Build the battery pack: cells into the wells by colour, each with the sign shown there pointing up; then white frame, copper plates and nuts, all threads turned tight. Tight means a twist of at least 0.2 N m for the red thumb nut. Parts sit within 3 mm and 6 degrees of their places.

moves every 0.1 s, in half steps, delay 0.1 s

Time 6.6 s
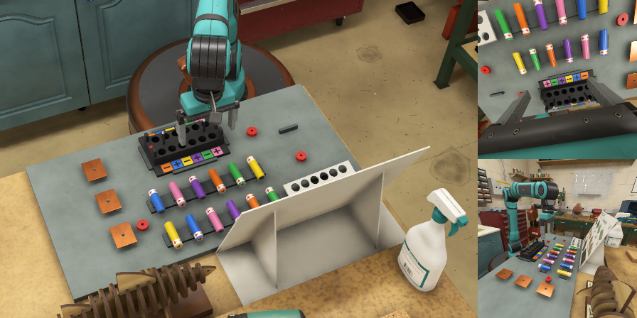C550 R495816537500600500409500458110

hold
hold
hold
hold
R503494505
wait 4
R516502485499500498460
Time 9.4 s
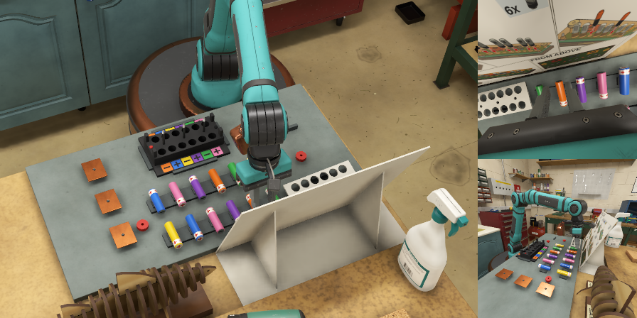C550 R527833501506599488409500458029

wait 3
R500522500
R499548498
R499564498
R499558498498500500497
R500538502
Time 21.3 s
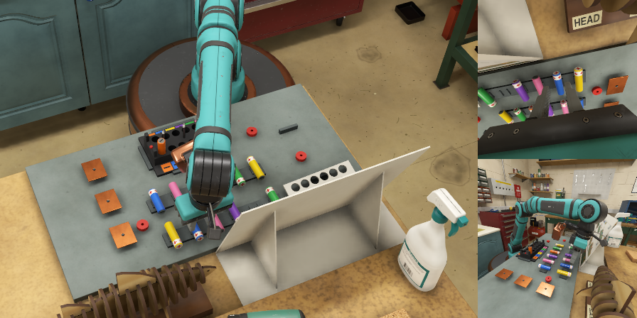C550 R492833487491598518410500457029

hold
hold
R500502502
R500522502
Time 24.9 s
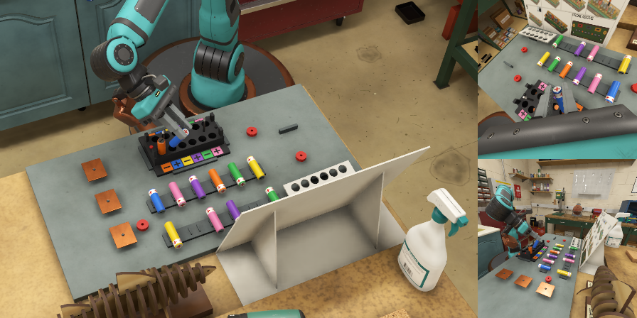C550 R483821542569567472463500407018

hold
hold
hold
hold
R501514506501500502500
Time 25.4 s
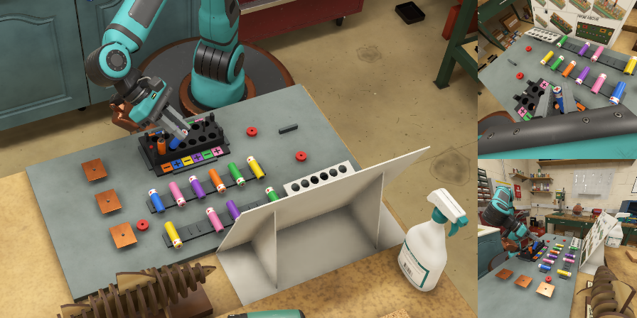C550 R482822543572564474466500406018

R500530508
R498532510
R496524507501500502500
R494510507504500511500
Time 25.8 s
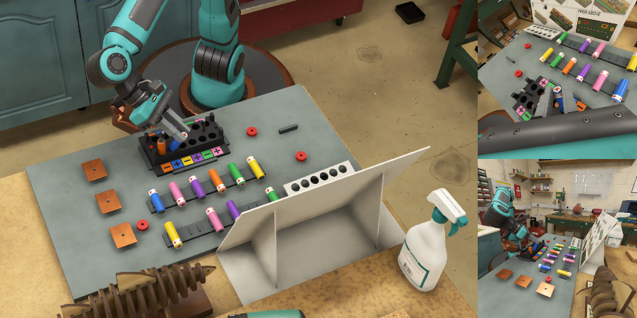C550 R482826544572565474466500406018

R493502504508500520500
R490502506512500536500
R490502506518502547500
R490504508521502557500
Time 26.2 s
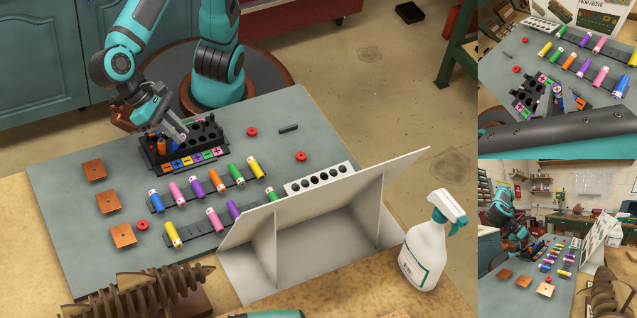C550 R481827544566571476466500406018

R490502508524502563508
R490502508525500566500
R490500506525500568500
R492500506526500570500
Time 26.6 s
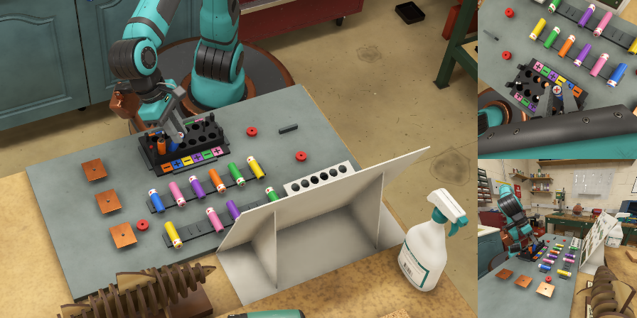C550 R480828545543589484466500406019

R493498504525500568500
R493498504517496549500
R489498502510490529500
R486500505504484511500
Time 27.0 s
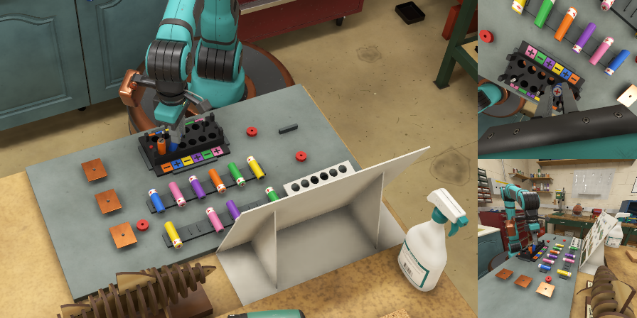C550 R478828545504600499466500406018

R486504507501480502500
R486508507500480500500
R488512505500480500500
R491514504500486502500
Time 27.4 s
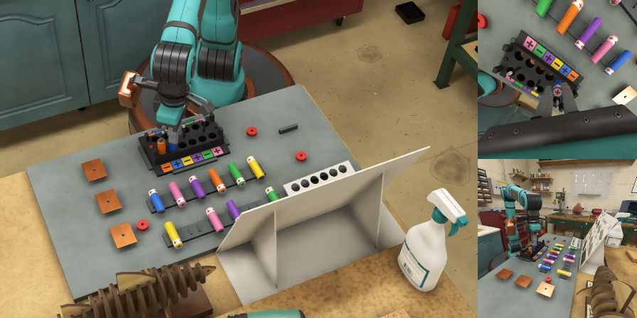C550 R476829546500600500476501403018

R495516503500490502500
R497512503
R499508504
hold
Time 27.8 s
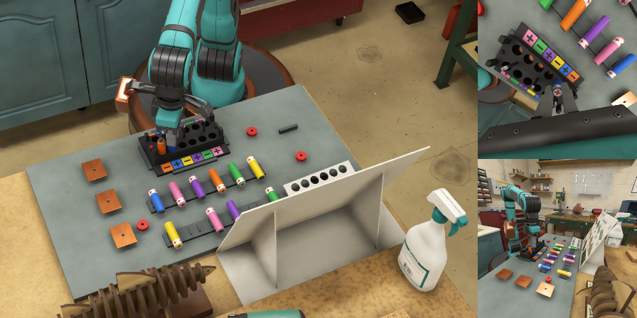C550 R475832546500600500482500402018

R501500502
hold
hold
R501500502500500500510
R501500502500500500504
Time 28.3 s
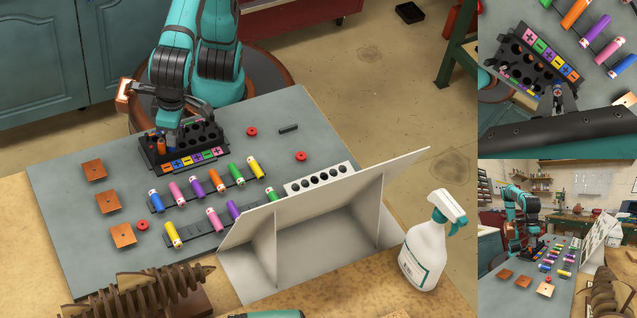C550 R474832546500600500483500402018

R501492502
R501476502
R501458502
R501442502
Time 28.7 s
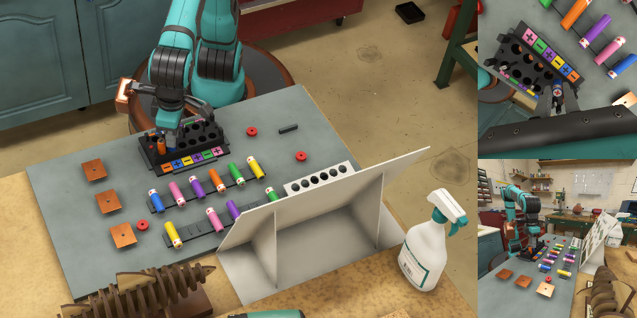C550 R474832546500600500483500402022

R515442497500508502500
R540458489501522504500
R573474478504540507507
R602486471505558512500
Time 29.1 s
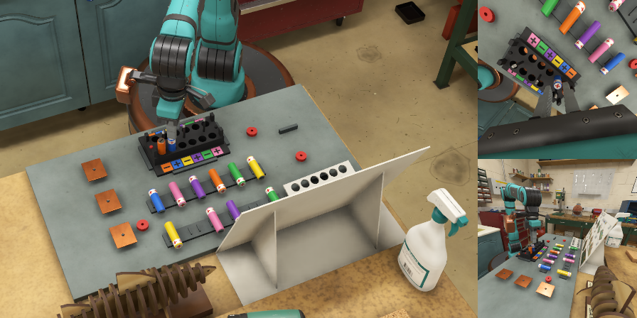C550 R476824545499600500479500402022

R619490465507568512500
R630496463507572514500
R633508460507572512500
R632522462507568512500
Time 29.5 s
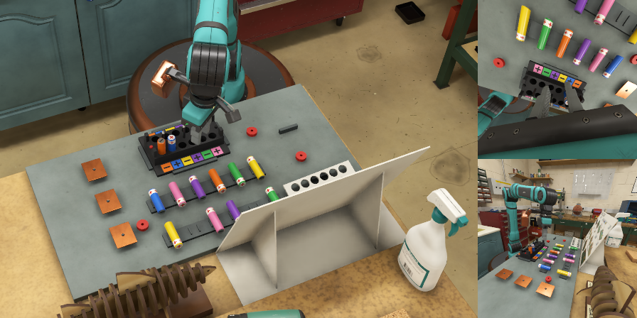C550 R493822540493600505447501415029

R630536463510564511500
R626548464510560509500
R615550468509552504500
R594546475507542504500
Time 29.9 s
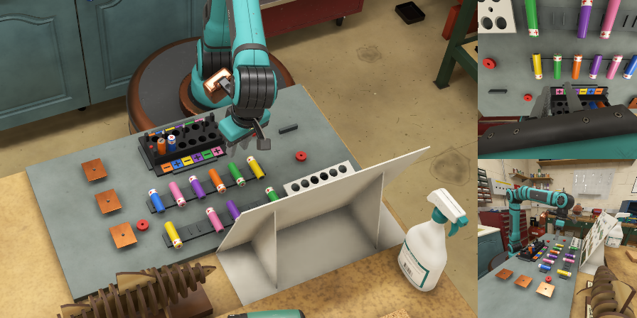C550 R512826534489599512422500437029

R565532485504530501500
R535516492
hold
hold
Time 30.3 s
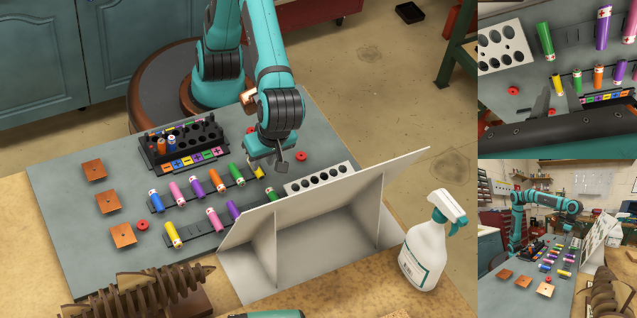C550 R527833530490598518410499457029

hold
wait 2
R500500502
hold
hold
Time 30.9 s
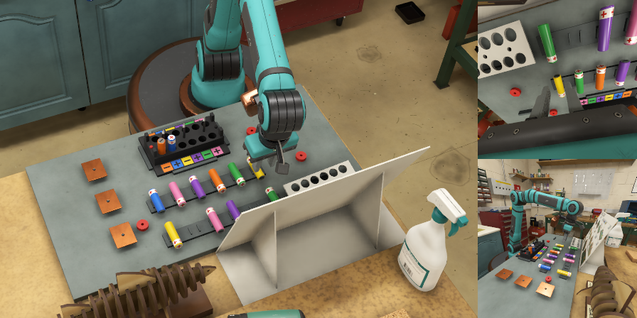C550 R527834530491598519409500458029

hold
hold
R500522502511500505500
R498546501520500509500
R500564502524500512500
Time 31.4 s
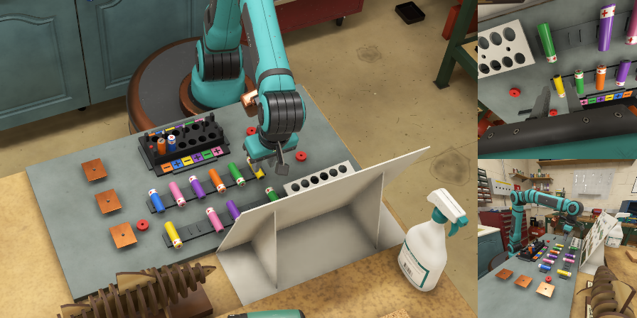C550 R527835530490597521409500458029

R500560502519500509497
R499538504511500507500
R499518504505500503497
hold
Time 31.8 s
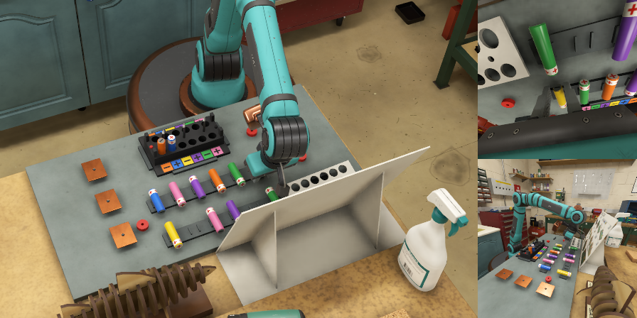C550 R527844530486594531409500458023

R500500502500500500497
hold
R500498502500500500497
hold
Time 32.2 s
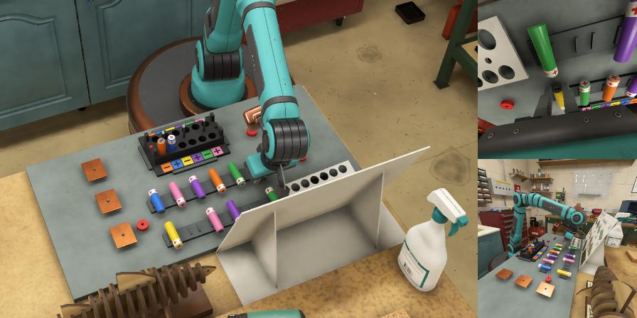C550 R527845530485594531409500458018

R500498502500500500497
hold
hold
hold
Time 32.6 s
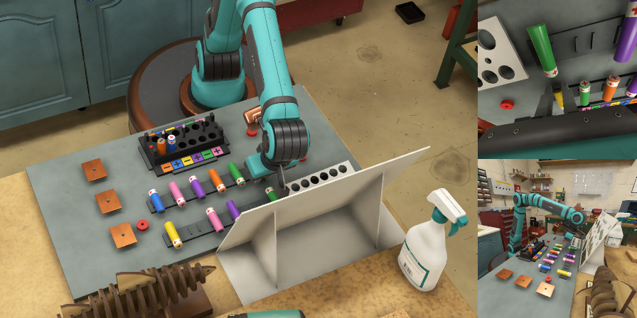C550 R527845530485594531409500458017

hold
R497470503495496497500
R493444504488490491500
R479424511474478481500
R467422519459466472500
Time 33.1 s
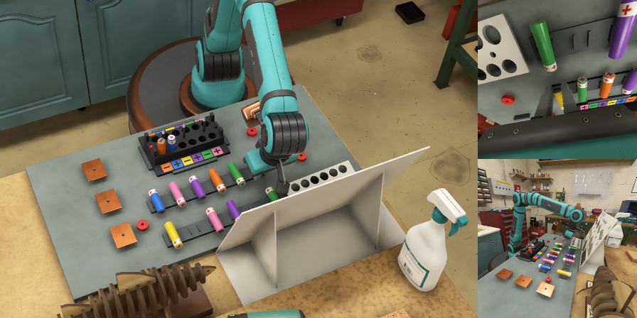C550 R526840530487595528411501455017

R452426528449456465500
R443432532446452460500
R428438536447452455500
R413446537452454452500
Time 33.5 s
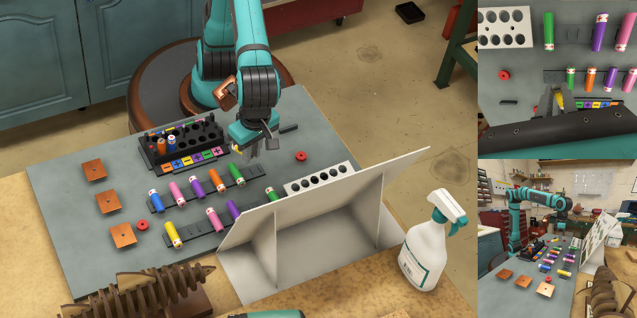C550 R519829534503600500424502435017

R398450541455454448500
R389454543457454447500
R385462544460452445500
R389472543461454448500
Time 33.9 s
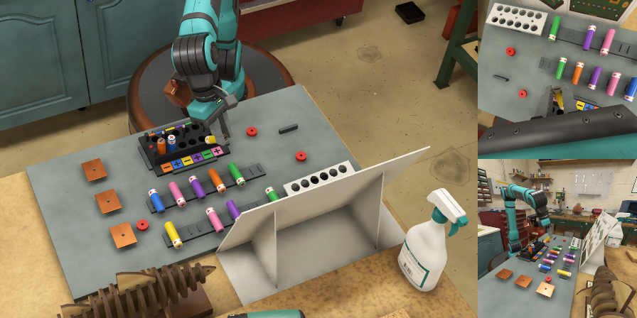C550 R505823539530594483442504419017

R412496534469462456500
R441514525477472466500
R470520515487484478500
R490514508494492490500
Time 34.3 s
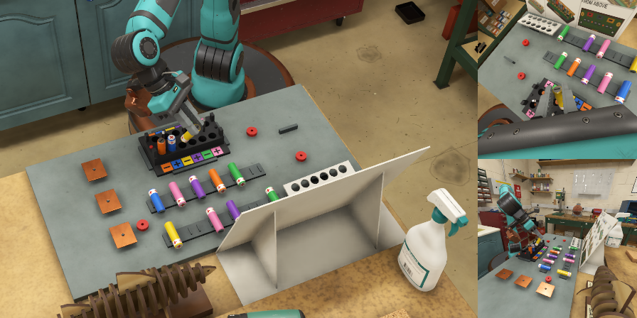C550 R489821545560576477463500407017

hold
R501498502
hold
hold
R501516504
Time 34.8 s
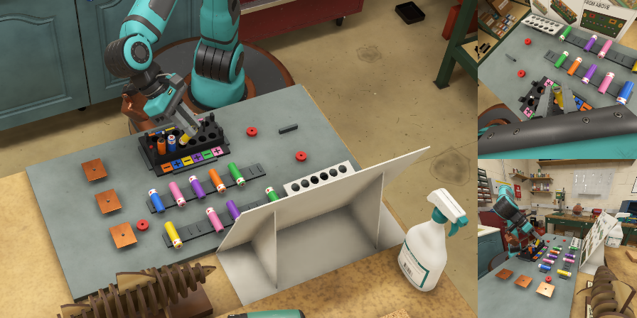C550 R488823546562575477465500406017

R501532506
R499536506
R497524505
R495510505503500507500
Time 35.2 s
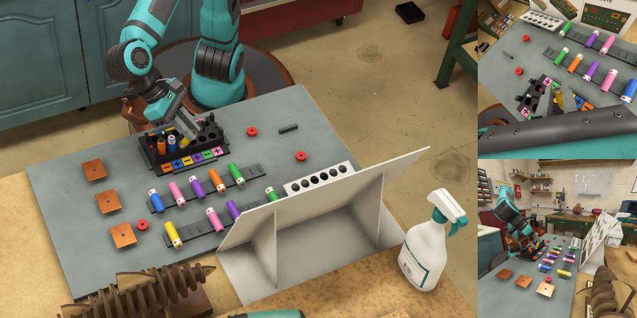C550 R488827546562575477465500406017

R493502504506500516500
R490502506511500529500
R488502507515500541500
R488502507519500550500
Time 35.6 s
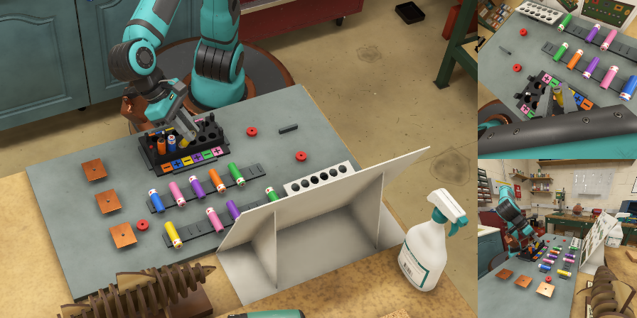C550 R487828546556580480466500406018

R488502507520500554508
R488502505521500557500
R490500506521500558500
R492498506521500558500
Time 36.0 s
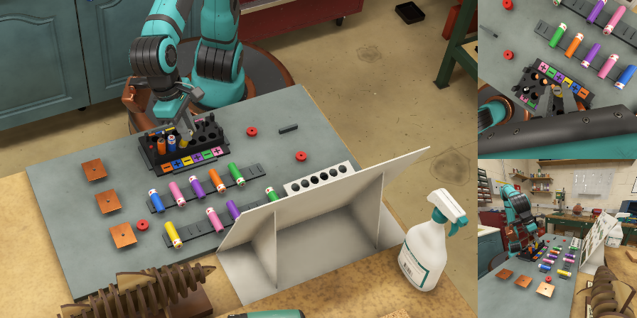C550 R485828547530595489466500406018

R493496504519500558500
R493496504515496543500
R490498506509490525500
R488502507502484509500
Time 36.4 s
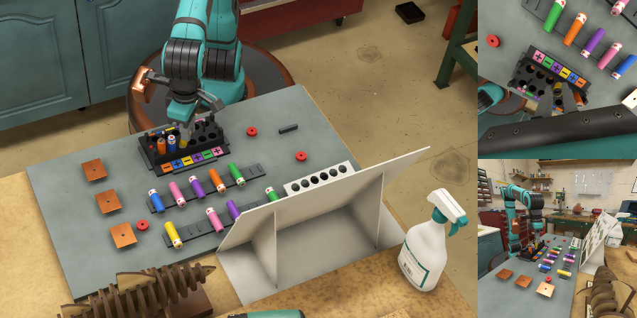C550 R483829548502600500466500406018

R486504507500480502500
R486508507500478500500
R488512505500478500500
R490516506
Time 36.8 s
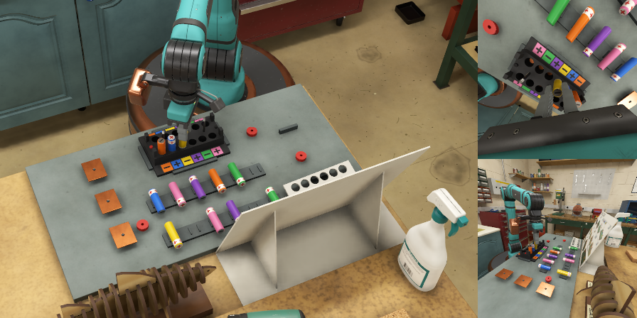C550 R481830548500600500477500403018

R495516505500492502500
R497512503
R500508502500498502500
hold
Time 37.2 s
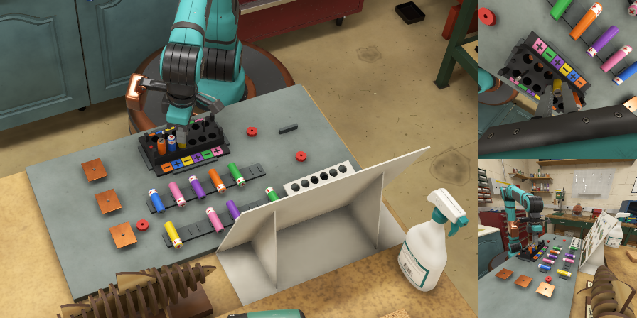C550 R480833549500600500482500402018

hold
hold
R501498502
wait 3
R500498502500500500510
R500500502500500500504
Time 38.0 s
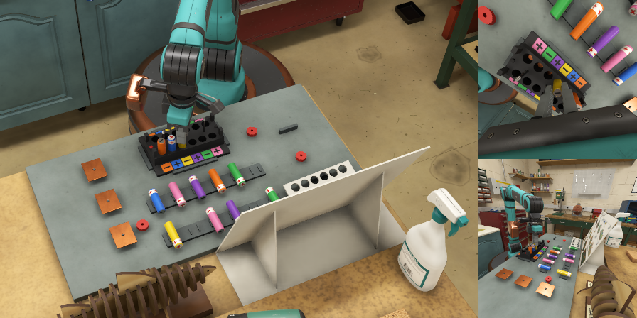C550 R480833549499600500482500402018

R500496502
R501480504
R501462502
R501442502
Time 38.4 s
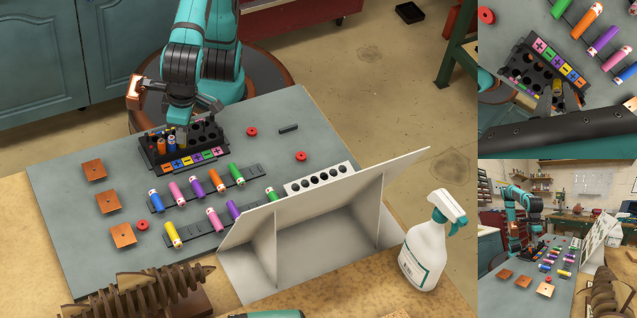C550 R480832549499600500482500402022

R506440493499504498500
R520454476499516498500
R537472449497530495507
R555486423497544493500
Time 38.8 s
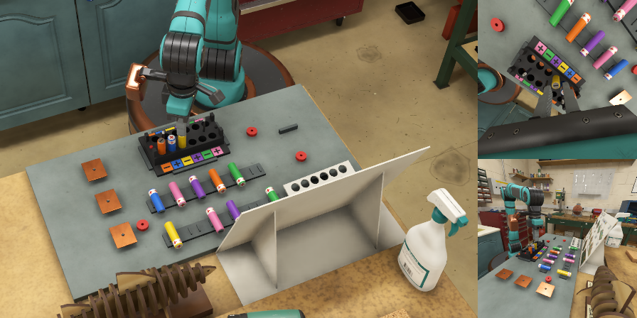C550 R481823547500600500478500402022

R566490405496554493500
R573492394496560493500
R575496390496562493500
R577504391494562490500
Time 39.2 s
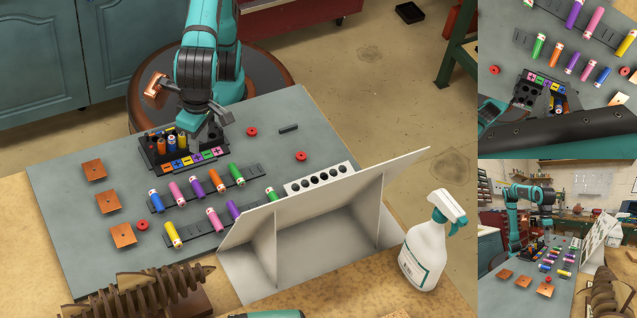C550 R492822531503600497451499413029

R575514390494560492500
R573526394494556492500
R570536395493552494500
R569546399493548494500
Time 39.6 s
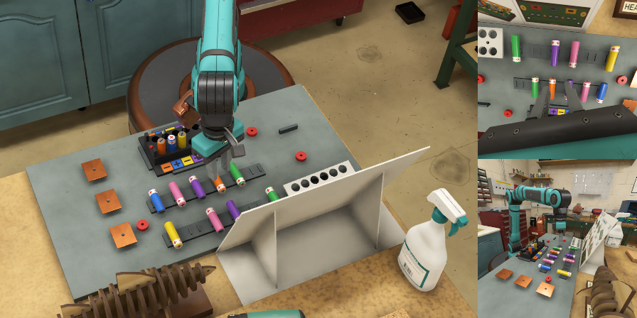C550 R503825514505600493425500434029

R563546408493544494500
R553538424495536497500
R538528445497526497500
R524514469
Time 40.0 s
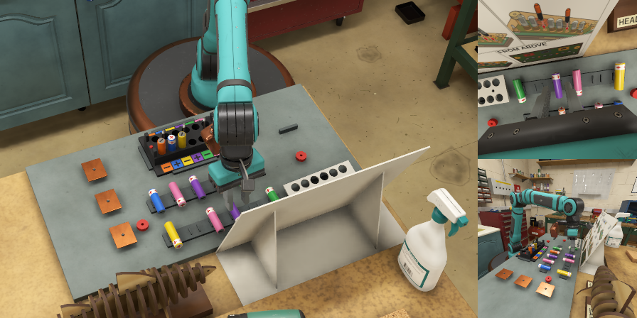C550 R513832499506599489411500454029

R511504488498506500500
R502498499498502500500
hold
hold
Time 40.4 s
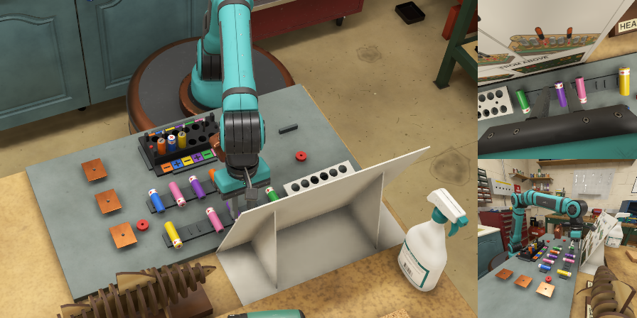C550 R515834496505599488409500458029

R500524502
R501548502
R501564502
R501558502500500500497
